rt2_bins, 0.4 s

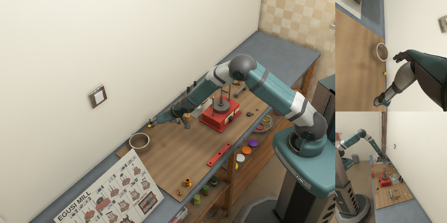R 462 -500 151, -15 -39 -91, 93 -36 0, 96, tips 15 -22 117, 21 116 118, 4 117 119. Base. Camera 809 574 1378, -23 -67 -71, -91 40 -8

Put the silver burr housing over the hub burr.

0 206 118 100 129 129 148 0 128 128 128 128 128 128 128 128 128 128 128 128
